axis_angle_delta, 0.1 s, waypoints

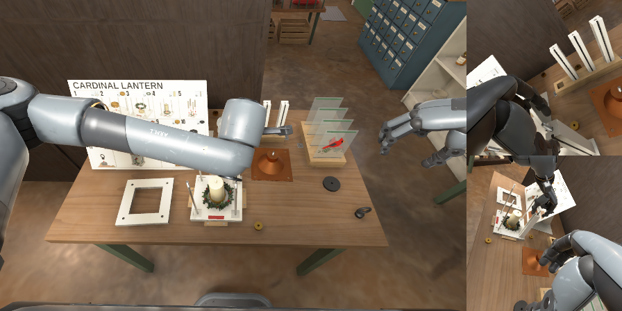R 385 -330 1168, 0 1 -100, 50 86 0, 56, tips 17 10 123, 27 83 125, 6 83 125, -13 40 67. L 497 0 1046, 0 2 -100, -97 -23 -1, 21, tips 17 -20 123, 26 -72 125, 6 -43 75, -13 -40 66. Base. Head 1 53. Camera 125 1 1497, 60 1 -80, 2 -100 0

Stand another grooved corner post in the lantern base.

right position: 0.0 0.0 0.0; rotation: -0.47 0.06 -0.88 0.5; gripper: 5.7; thumb: 0.0 0.0 0.0; index: 0.0 0.0 0.0; ring: 0.0 0.0 0.0
left position: 0.2 -0.1 2.3; rotation: -0.02 -0.02 -1.00 0.6; gripper: 2.8; thumb: 0.0 0.5 0.0; index: 0.1 -0.5 0.0; middle: 0.0 0.0 0.0; ring: 0.0 0.0 0.0
base: 0.0 0.0 0.1
